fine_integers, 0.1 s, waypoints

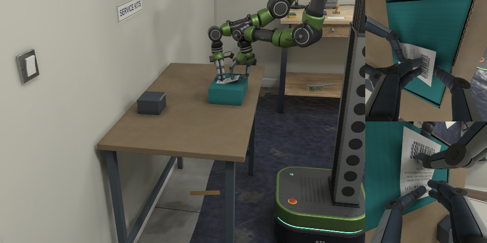R 550 5 898, -24 65 -72, -8 72 68, 3, tips 0 -9 144, 12 11 146, -12 12 146. L 475 3 904, 40 -2 -92, -91 3 -40, 14, tips 0 15 145, 12 -16 147, -12 -15 147. Base. Camera 270 1984 1596, 22 -88 -43, -97 -22 -4
55006,496,89836,2473,-27368,-10730,289,0,-855,14368,1152,1134,14642,-1152,1152,14631,47538,308,90390,-19613,20356,-4340,1365,0,1521,14538,1151,-1575,14660,-1152,-1531,14667,0,0,0

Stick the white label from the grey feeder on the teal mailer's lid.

54806,494,89242,2543,-27424,-10810,2840,0,-3424,15076,1152,1169,14655,-1152,1187,14644,46105,410,90413,-19602,20370,-4307,1547,0,1666,14571,1151,-1511,14627,-1151,-1536,14628,-59,-40,-8
